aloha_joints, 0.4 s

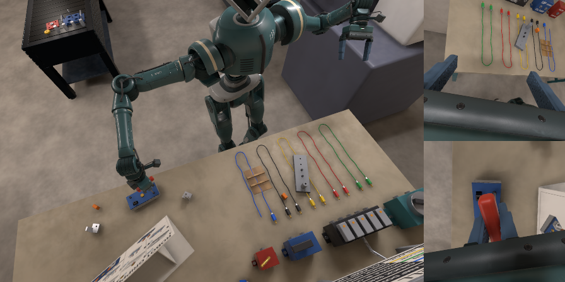R joints 73 104 -87 83 -84 77 -123, 261 -662 126, 1 0 -100, 98 20 1, 16. L joints -12 60 53 133 -80 91 10, 343 339 321, 58 -45 -68, -42 -88 23, 110. Torso joints 487. Base. Camera 700 -552 1025, -45 22 -87, 55 83 -7
[-0.204, 1.041, 0.921, 2.326, -1.398, 1.586, 0.177, 1.00, 1.277, 1.823, -1.524, 1.451, -1.466, 1.336, -2.153, 0.14, 0.487, 0.000, 0.000, 0.000]

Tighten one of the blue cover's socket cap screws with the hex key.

[-0.203, 1.042, 0.922, 2.326, -1.396, 1.587, 0.178, 1.00, 1.237, 1.826, -1.497, 1.453, -1.458, 1.325, -1.237, 0.00, 0.487, 0.000, 0.000, 0.000]
